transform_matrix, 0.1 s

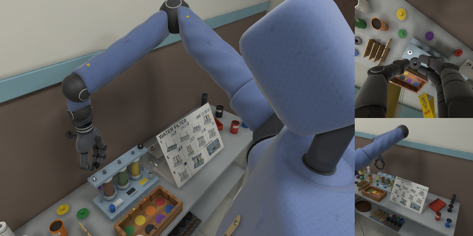R 713 -167 1121, 0 0 -100, 20 -98 0, 19, tips 0 -21 177, 15 20 178, -15 20 178. Base. Camera 148 288 1822, 33 -74 -58, -91 -42 2
matrix: 0.979 0.202 0.000 0.713 0.202 -0.979 0.003 -0.167 0.001 -0.003 -1.000 1.121; gripper: 0.019; thumb: 0.000 -0.021 0.177; index: 0.015 0.020 0.178; middle: -0.015 0.020 0.178
base: 0.000 0.000 0.000

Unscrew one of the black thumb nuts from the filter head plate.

matrix: 0.973 -0.231 0.000 0.710 -0.231 -0.973 0.003 -0.182 -0.001 -0.003 -1.000 1.119; gripper: 0.004; thumb: 0.000 -0.019 0.176; index: 0.015 0.019 0.178; middle: -0.015 0.018 0.177
